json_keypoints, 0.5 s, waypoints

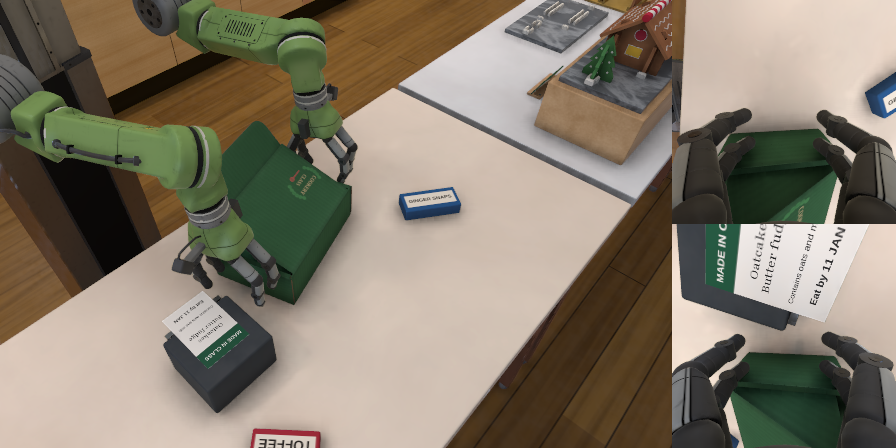R 525 -120 889, 14 1 -99, -99 -10 -14, 85, tips 19 -51 146, 18 50 147, -18 51 147, -18 -51 147. L 495 189 885, 14 1 -99, 98 10 14, 72, tips 19 44 146, 18 -44 146, -18 -43 146, -18 44 146. Base. Camera 920 -455 1570, -35 57 -74, 85 52 -1
{"right": {"points": [508.7, -120.9, 1008.3, 576.8, -114.1, 896.6, 473.1, -125.1, 882.3], "thumb": [18.5, -50.9, 146.4], "index": [18.4, 50.4, 147.0], "middle": [-18.4, 50.9, 146.6], "ring": [-18.4, -51.2, 146.8]}, "left": {"points": [477.4, 187.7, 1003.6, 539.9, 193.6, 891.4, 449.2, 184.2, 878.2], "thumb": [18.7, 43.9, 146.2], "index": [18.4, -44.2, 146.3], "middle": [-18.4, -42.7, 146.5], "ring": [-18.4, 44.2, 146.5]}, "base": [0.0, 0.0, 0.000]}

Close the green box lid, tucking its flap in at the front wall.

{"right": {"points": [476.7, -95.0, 1086.9, 550.4, -87.1, 978.8, 447.5, -97.8, 959.1], "index": [18.4, 50.0, 147.0], "middle": [-18.4, 50.9, 146.1], "ring": [-18.4, -50.8, 146.7]}, "left": {"points": [492.5, 163.3, 1058.7, 546.4, 187.2, 944.5, 464.5, 146.7, 934.3], "thumb": [18.8, 43.0, 146.1], "index": [18.4, -44.8, 146.5], "middle": [-18.4, -43.9, 146.6], "ring": [-18.4, 43.9, 146.5]}, "base": [-0.1, 0.0, 0.000]}
